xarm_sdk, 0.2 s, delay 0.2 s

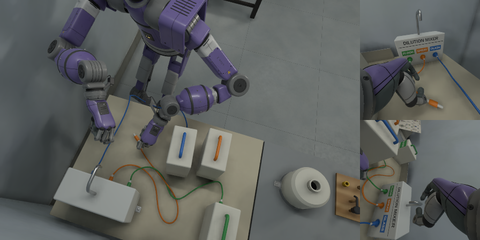R 564 161 1088, 65 -7 -76, 26 96 14, 12, tips 18 28 106, 18 66 107, 7 43 74, -10 40 66. L 441 212 858, 22 -42 -88, -95 -30 -9, 12, tips 17 -28 106, 17 -67 108, 6 -44 74, -10 -40 66. Base. Camera 669 494 1840, -38 -17 -91, -51 86 5
right.set_servo_cartesian([564.3, 160.5, 1088.1, 169.8, 39.5, 158.1])
right.set_gripper_position(108)
right.move_thumb(17.8, 27.6, 106.2)
right.move_index(17.6, 66.3, 107.4)
right.move_middle(6.6, 43.3, 74.0)
right.move_ring(-9.8, 39.9, 66.1)
left.set_servo_cartesian([440.7, 211.9, 857.7, -174.0, -27.8, -75.2])
left.set_gripper_position(108)
left.move_thumb(17.4, -27.9, 106.4)
left.move_index(17.3, -66.6, 107.7)
left.move_middle(6.2, -43.7, 74.0)
left.move_ring(-9.9, -40.4, 66.1)
base.move(0.0, 0.0, 0.0)

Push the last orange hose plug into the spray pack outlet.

right.set_servo_cartesian([564.4, 160.4, 1087.6, 169.8, 39.5, 158.1])
right.set_gripper_position(111)
right.move_thumb(17.7, 27.5, 106.2)
right.move_index(17.7, 65.7, 107.7)
right.move_middle(6.6, 43.3, 74.1)
right.move_ring(-9.8, 39.9, 66.2)
left.set_servo_cartesian([421.7, 202.5, 842.2, -172.0, -24.2, -88.5])
left.set_gripper_position(106)
left.move_thumb(17.4, -28.1, 106.3)
left.move_index(17.1, -66.5, 107.8)
left.move_middle(6.1, -44.0, 73.8)
left.move_ring(-9.9, -40.1, 65.5)
base.move(0.1, 0.0, 0.0)
